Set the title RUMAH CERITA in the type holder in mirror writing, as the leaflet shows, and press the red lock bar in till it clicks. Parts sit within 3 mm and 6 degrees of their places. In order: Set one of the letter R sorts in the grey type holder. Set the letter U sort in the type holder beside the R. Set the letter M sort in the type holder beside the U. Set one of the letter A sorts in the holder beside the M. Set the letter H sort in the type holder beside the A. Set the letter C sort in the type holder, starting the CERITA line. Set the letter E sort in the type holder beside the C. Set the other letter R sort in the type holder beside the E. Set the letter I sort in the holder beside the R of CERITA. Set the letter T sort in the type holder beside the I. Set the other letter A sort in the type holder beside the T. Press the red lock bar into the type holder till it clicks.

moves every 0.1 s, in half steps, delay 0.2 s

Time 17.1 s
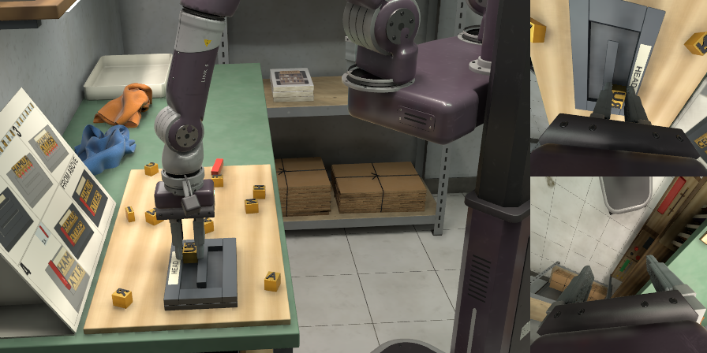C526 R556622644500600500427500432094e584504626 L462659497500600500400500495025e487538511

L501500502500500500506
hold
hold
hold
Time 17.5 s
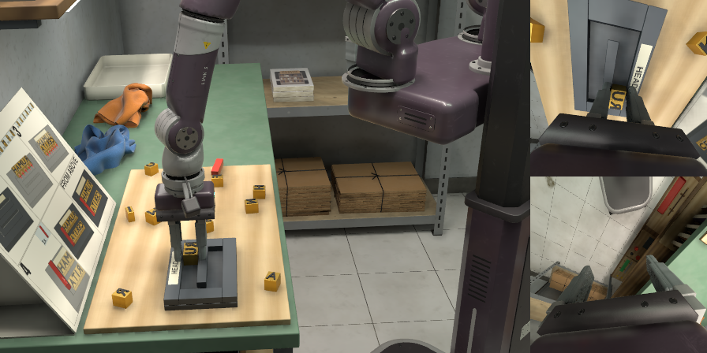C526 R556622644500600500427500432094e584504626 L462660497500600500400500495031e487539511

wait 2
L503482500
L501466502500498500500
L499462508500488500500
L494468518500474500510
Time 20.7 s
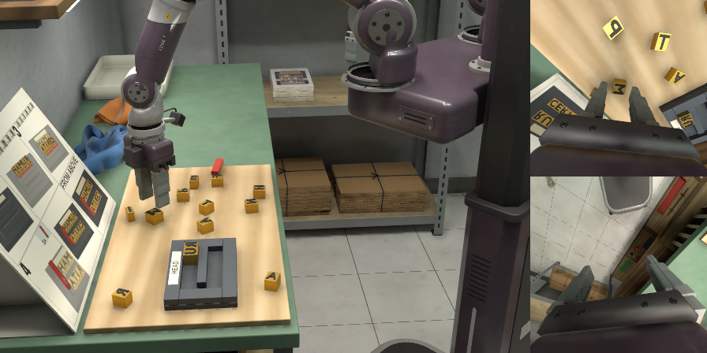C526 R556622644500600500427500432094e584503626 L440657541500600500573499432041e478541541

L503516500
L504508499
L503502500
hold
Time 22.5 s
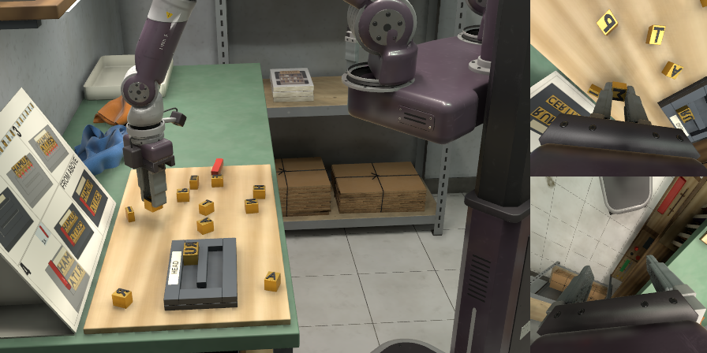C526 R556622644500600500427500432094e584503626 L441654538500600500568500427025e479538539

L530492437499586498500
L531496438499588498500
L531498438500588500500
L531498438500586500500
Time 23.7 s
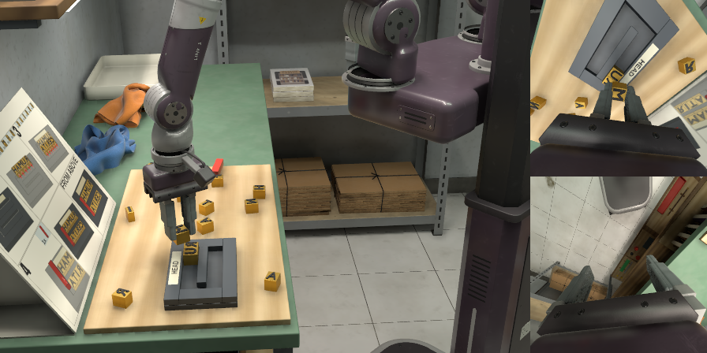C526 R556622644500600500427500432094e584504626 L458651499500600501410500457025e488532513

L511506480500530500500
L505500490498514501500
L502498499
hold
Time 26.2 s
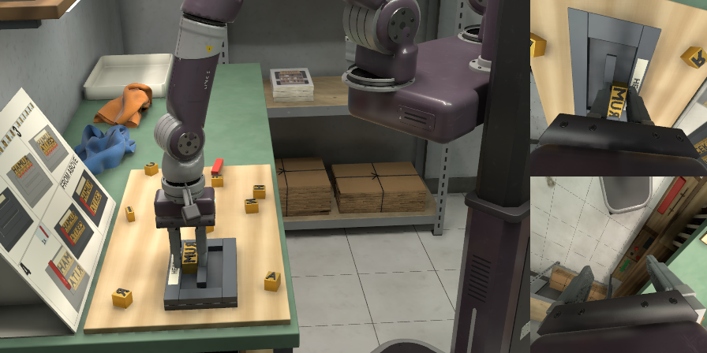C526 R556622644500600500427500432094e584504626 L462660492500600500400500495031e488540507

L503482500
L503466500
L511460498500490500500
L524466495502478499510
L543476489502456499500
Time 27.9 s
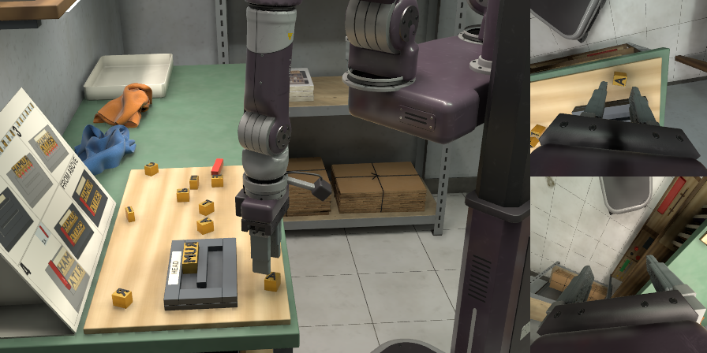C526 R556622644500600500427500432094e584504626 L495655482499600500469500405041e507530495

L501498502500500500500
hold
hold
L500510500
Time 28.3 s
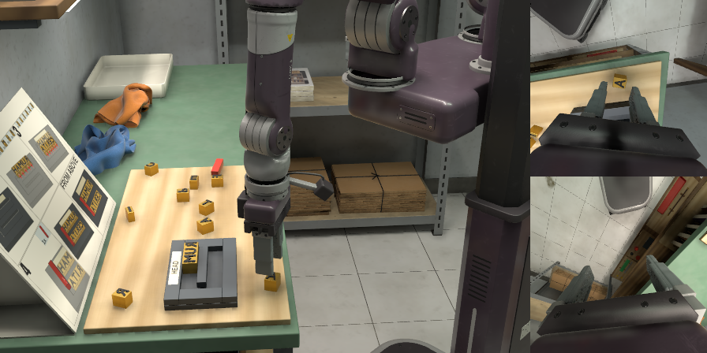C526 R556622644500600500427500432094e584504626 L496656482500600500470500404041e507531495

L500524500500502500500
L502528499
L503524500500500500490
L501516502
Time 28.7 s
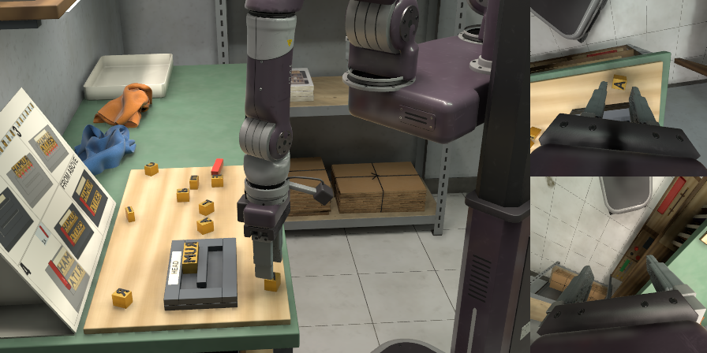C526 R556622644500600500427500432094e584504626 L496658482500600500470500405041e506533494

L501510502
hold
hold
L501498502498500501480
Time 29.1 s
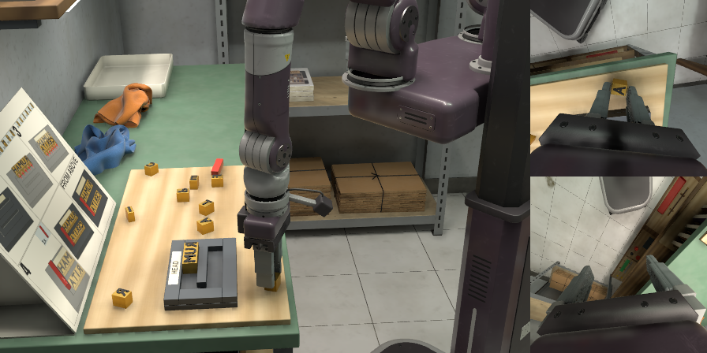C526 R556622644500600500427500432094e584504626 L496663482500600501470501405031e505537493

L501498502
hold
hold
hold
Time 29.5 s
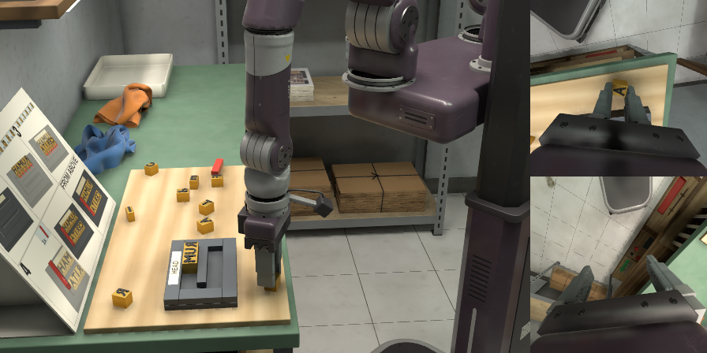C526 R556622644500600500427500432094e584504626 L496663482499600500470500405025e505537493

hold
L501478502
L500458500
L496450501502490499500
L489452502502476499500
L474464504500454500500
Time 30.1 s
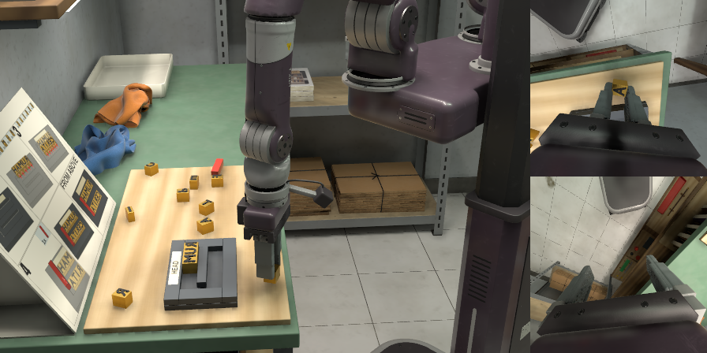C526 R556622644500600501427500432094e584504626 L495657482499600500471500404025e506533494

L460476503500434500500
L454488502500422500500
L452494502500418500500
L451498505500418500500
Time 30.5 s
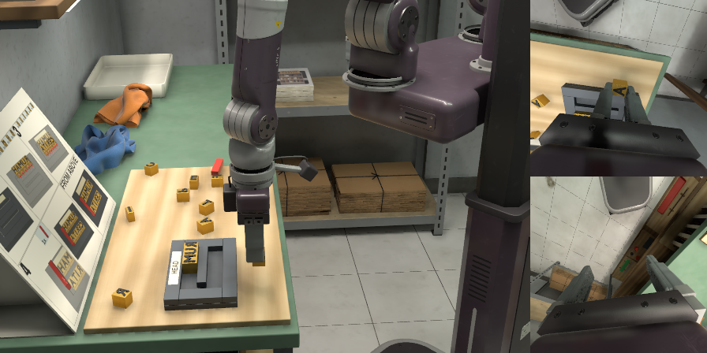C526 R556622644500600501427500432094e584504626 L489651483500600500510500400025e505527498

L451498505500418500500
L453498504500418500500
L453498504498418501500
L453500504498418501500
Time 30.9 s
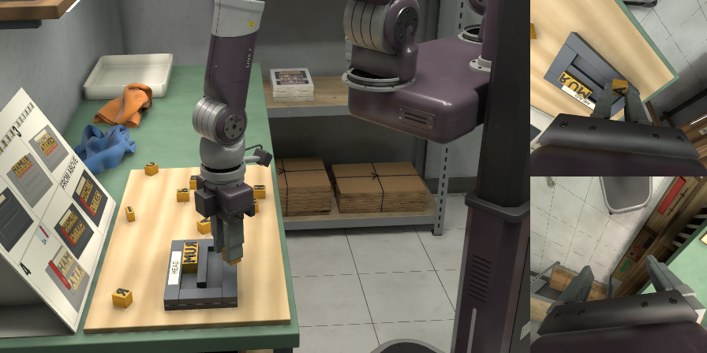C526 R556622644500600500427500432094e584504626 L478651483501600500565500424025e500529501

L456502504500418500500
L457504503501426502500
L463508503500436503500
L476508503498454501500
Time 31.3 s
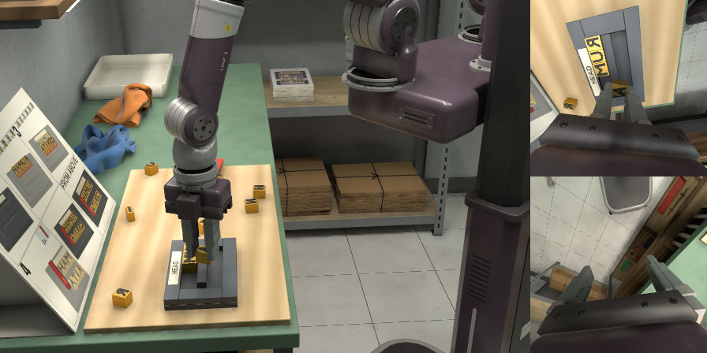C526 R556622644500600500427500432094e584504626 L468651484501600500597499475025e495532503

L486504502498472501500
hold
L500498500
L502498499500500500500
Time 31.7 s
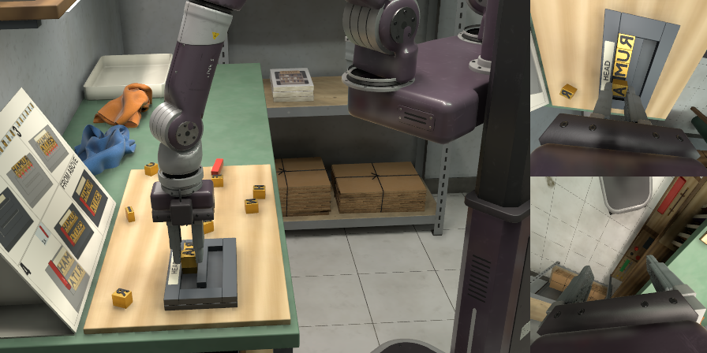C526 R556622644500600500427500432094e584504626 L462653484500600500600500505025e491535504

hold
hold
hold
L501502502
L501506502
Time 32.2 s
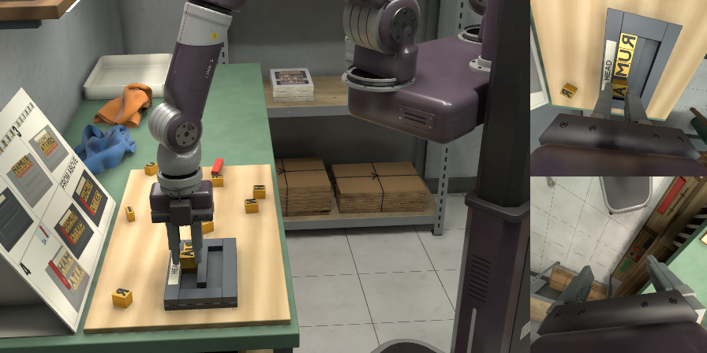C526 R556622644500600500427500432094e584504626 L462653484500600500600500505025e491535504

L500508500500498500500
L502510499
L503510500
L501508502
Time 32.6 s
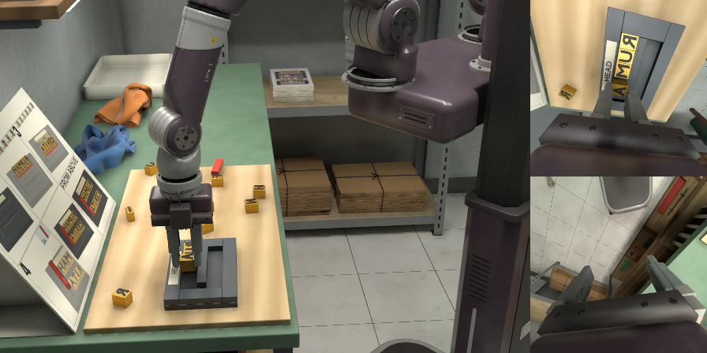C526 R556622644500600500427500432094e584504626 L462655484500600500600500506025e491537504

L501508502
L503508500
L503508503
L501508504
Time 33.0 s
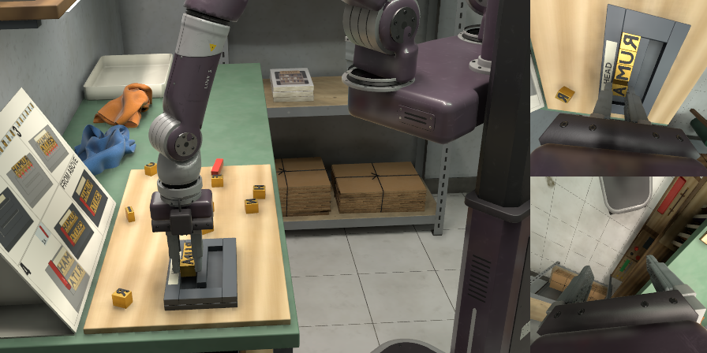C526 R556622644500600500427500432094e584504626 L462658484500600500600500506025e490539503

L501504504
L501502504
L500502503
L501502502501500502510
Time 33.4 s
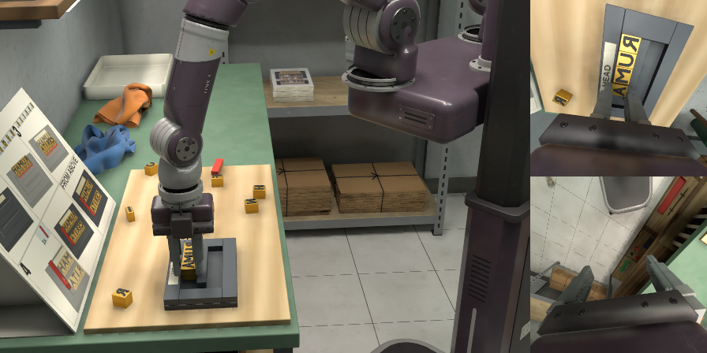C526 R556622644500600500427500432094e584504626 L462659485500600500600500506025e489540503

L501502502501500502506
L503500500500500500500
hold
hold
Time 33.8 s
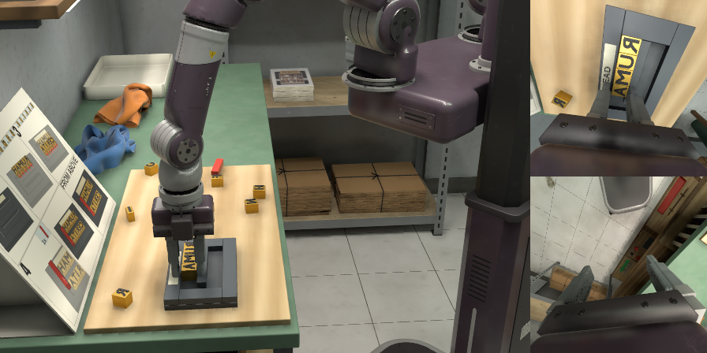C526 R556622644500600500427500432094e584504626 L462660485500600500600500506031e489541503

L501498502
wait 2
L503496500
L503482500
L503466503
L509462516
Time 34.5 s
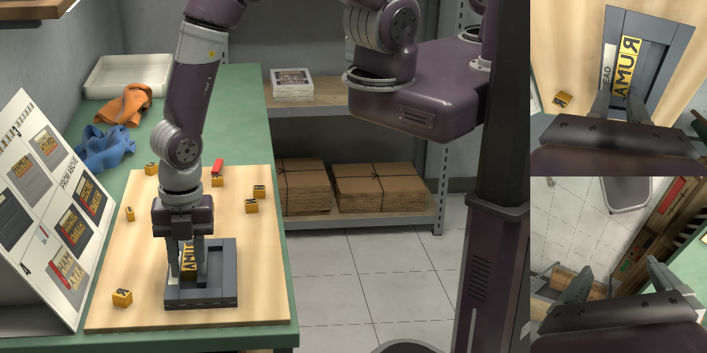C526 R556622644500600500427500432094e584504626 L462660485500600500600500505031e489541503

L516468534500502500510
L527476564
L537484595500504500500
L543490611500504500500
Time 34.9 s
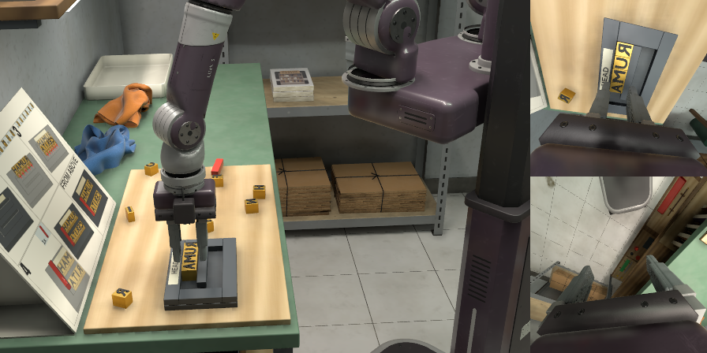C526 R556622644500600501427500432094e584504626 L463653488500600500600500505041e491534506

L546496614502504499500
L546498614502504499500
L546498614502504499500
Re502500499 L547498615502504499500e489488579
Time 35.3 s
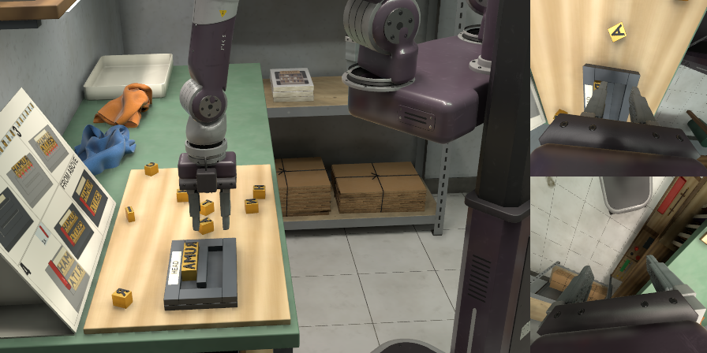C526 R556622644500600500427500432094e584504626 L472651510500600499600500502041e491527519

Re503500497 L547500615500506500500e485492587
L546502614500506500500
L543504611
L539508604502504499500
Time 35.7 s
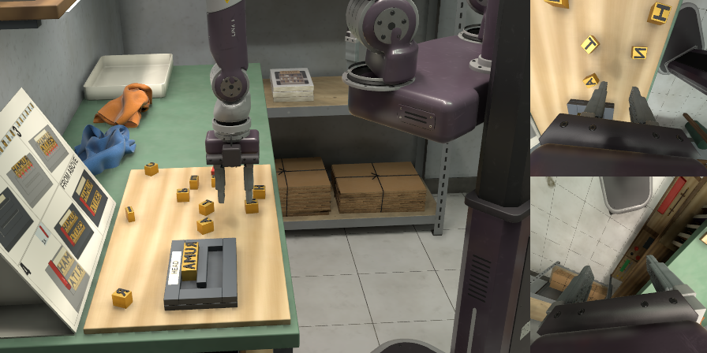C526 R556622644500600501427500432094e585504626 L481652535499600500600501499041e489525536

L533514587
L524514561503502500500
L514510535
L507506515
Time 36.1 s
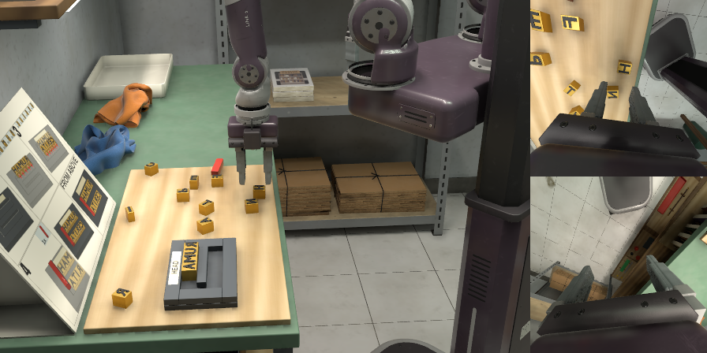C526 R556622644500600500427500432094e585504626 L490654557500600499600500496041e493527557

Le469502516
hold
hold
L499510498500498500500
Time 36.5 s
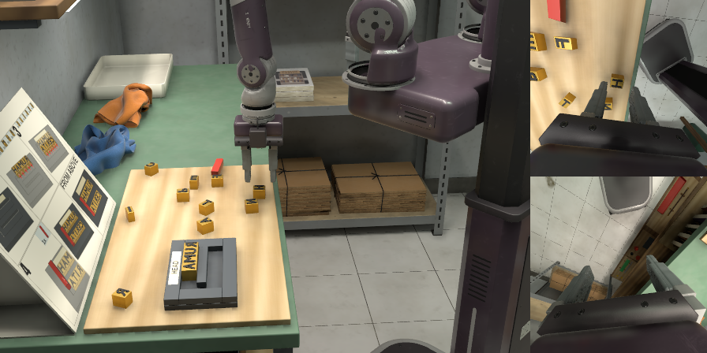C526 R556622644500600500427500432094e585504626 L492656562500600500600500496041e493529562

L496522498500496500500
L497528500500496500500
L500526500500498500490
L502518499
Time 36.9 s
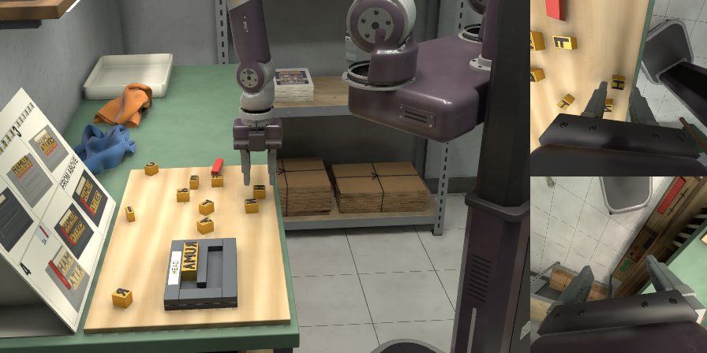C526 R556622644500600500427500432094e585504626 L491658562500600500600500497041e491531562

L502508499
hold
hold
L503498500501500502480
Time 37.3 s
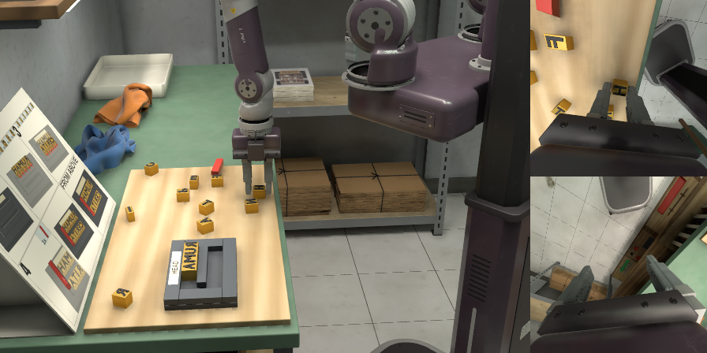C526 R556622644500600500427500432094e585504626 L491663562501600500600499498031e489536563

hold
L502500499
hold
hold
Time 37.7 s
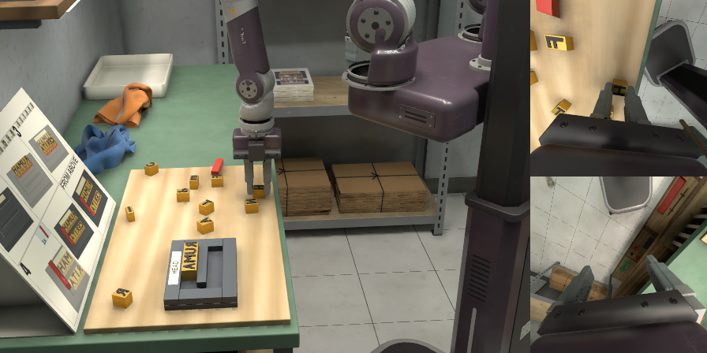C526 R556622644500600500427500432094e585504626 L491663562500600500600500498025e489536562

hold
L502480499
L500458497498500501500
L498450486
L494452468
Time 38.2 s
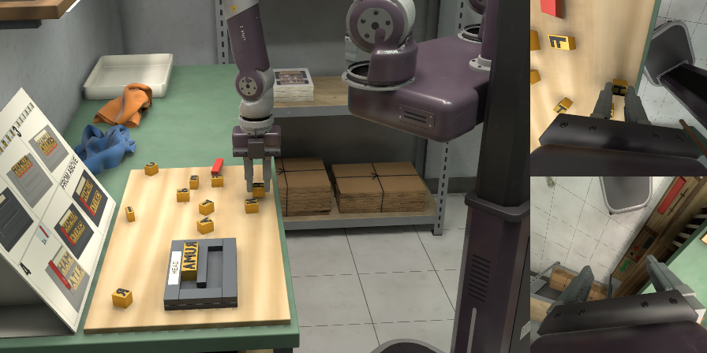C526 R556622644500600500427500432094e585504626 L491660562500600500600500498025e490534562

L482464439500498500500
L471476414
Re498500501 L465488401500498500500e498492409
L466496397500496500500e503502412
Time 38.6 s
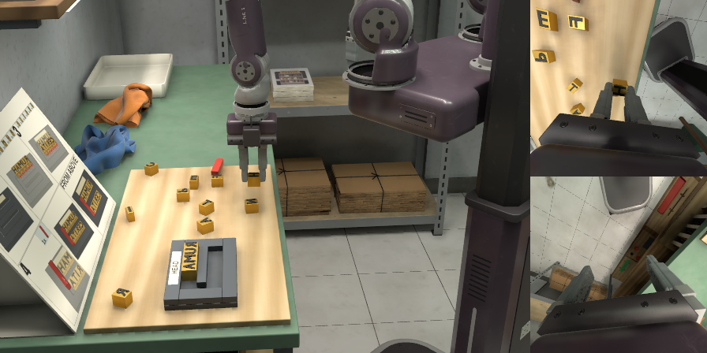C526 R556622644500600500427500432094e585504626 L488651552500600500600500499025e493525554

L466498397e495506415
Re498498501 L467498394500498500500e488504415
L462498392500498500500
L464500391498496501500
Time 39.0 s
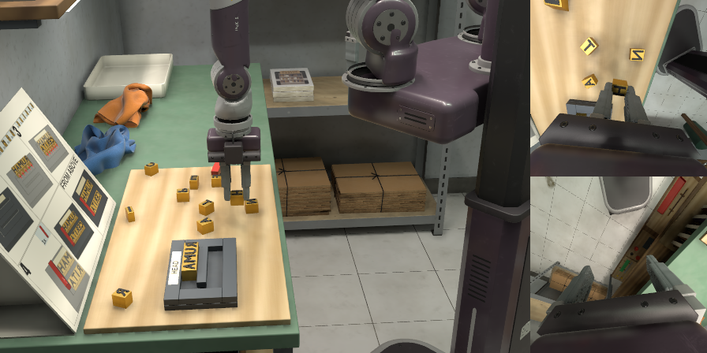C526 R556622644500600500427500432094e585504626 L480650530500600500600500501025e492524535

L464498391
L465498393
L465500393497498500500
L465502393497496500500
